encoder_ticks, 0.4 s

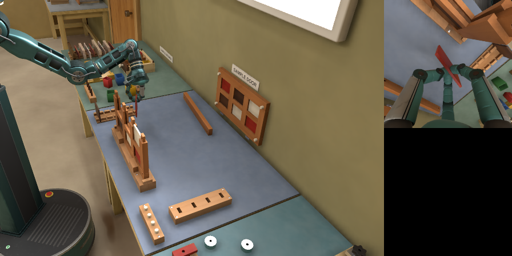R joints -35 44 73 -40 -107 -119, 532 237 187, -8 -3 -100, -73 69 4, 1, tips 0 -6 149, 12 7 152, -6 3 150. Torso joints 742. Base. Camera 1018 -998 939, -14 81 -57, 98 20 4
1651,2543,2881,1595,830,697,1,0,-6,149,12,7,152,-6,3,150,742,0,0,2048

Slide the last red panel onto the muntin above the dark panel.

1724,2567,2898,1585,807,669,24,0,13,135,-21,-12,125,22,-12,125,742,0,0,2048
